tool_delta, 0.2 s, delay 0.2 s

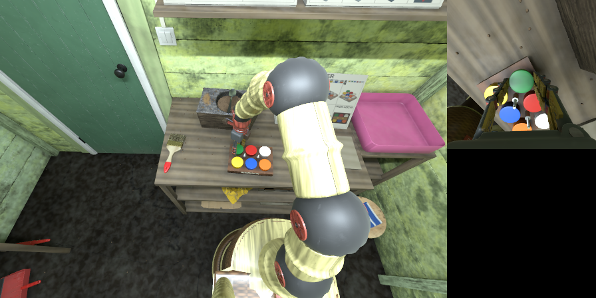R 77 858 506, 0 100 0, 53 0 85, 59. Base. Head 2 60. Camera 1718, 0 86 50, 100 0 0

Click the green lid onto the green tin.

R500500502500500500515 B500500500
